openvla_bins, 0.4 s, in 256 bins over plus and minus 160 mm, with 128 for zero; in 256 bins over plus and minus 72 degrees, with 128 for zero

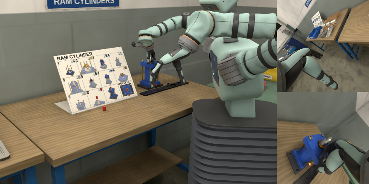R 74 -171 1762, -1 95 33, 49 -28 82, 6, tips 14 25 90, 15 53 91, 5 37 62. L 90 -28 895, -1 94 33, 96 -7 25, 81, tips 13 10 103, 18 -89 104, 3 -90 105. Base. Camera 576, 1 -94 -33

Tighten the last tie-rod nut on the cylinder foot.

128 129 127 127 187 148 11 128 130 127 129 124 126 128 128 128 128 128 128 128 128 128 255 128 128 128 128 128 128 128 128 128 128 128 128
